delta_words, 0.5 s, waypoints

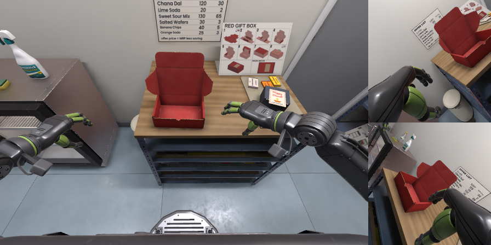R 185 418 332, -22 91 36, -64 -41 65, 91, tips 15 -6 125, 24 100 126, 7 99 126, -9 40 66, -21 39 60. L -346 420 283, 10 91 41, -22 42 -88, 57, tips 15 -11 125, 23 -83 126, 6 -83 125, -10 -40 66, -21 -39 59. Base. Head 0 52. Camera 1436, 0 78 62, 100 0 0

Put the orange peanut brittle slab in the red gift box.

R right 32 up 1 near 21 tipnear 3 cw 7 tipleft 5t500500500m500500500l500500500 L near 1 tipaway 0 close 1t500499500i500500500m500500500r500500500l500500499 B500500500
